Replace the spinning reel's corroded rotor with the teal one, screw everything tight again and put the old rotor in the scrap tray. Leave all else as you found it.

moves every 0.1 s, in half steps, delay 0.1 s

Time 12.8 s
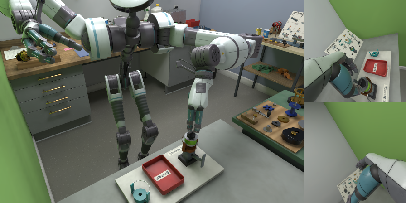C533 R434552407589538474479482404119t521486652i530630654m506630655e335501537 L538625413500600500519500598044t522474653i534410654m509410654e623586522

L500504500500540500500t500496499
L500504500500554500500t500499500
L500506500501564502500t500497500i500501500m500501500
L500508500501572502500t500501500i500499500m501500500
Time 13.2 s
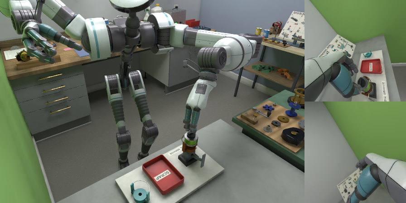C533 R434552407589538474479481404119t521486652i530630654m506630655e334501537 L538626413501600500550500587041t522472653i534411654m509411654e624589523

L500508500501578502500i500501500m500501500
L500508500501580502500
L499508498501582502500
L499510498503586501500
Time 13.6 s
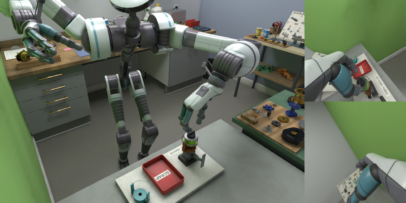C533 R434552407589538473479481404119t521486652i530630654m506630655e335501537 L538628414500600499589500546041t522473653i534412654m509412654e619596516

L499508498503590501500
L496508498502590499500
L496508498503590498500e436498422
L497510499503590498500e434488423
